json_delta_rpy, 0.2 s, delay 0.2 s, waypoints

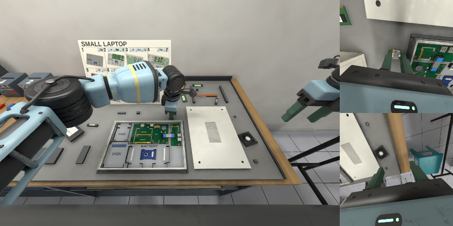R 428 -404 183, 0 -1 -100, -3 -100 1, 70. L 565 -10 25, 0 0 -100, -99 13 0, 22. Base. Head 0 50. Camera 202 0 474, 64 0 -77, 0 -100 0

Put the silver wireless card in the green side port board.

{"right": {"position": {"x": 0.0, "y": 0.7, "z": 0.0}}, "left": {"position": {"x": 0.1, "y": 0.3, "z": -2.2}, "rotation": {"roll": 0.0, "pitch": -0.2, "yaw": 0.7}, "grip": 0.14}, "base": {"forward": -0.1, "left": 0.3, "turn_left": 0.0}, "head": {"pan": 0.3, "tilt": -0.4}}
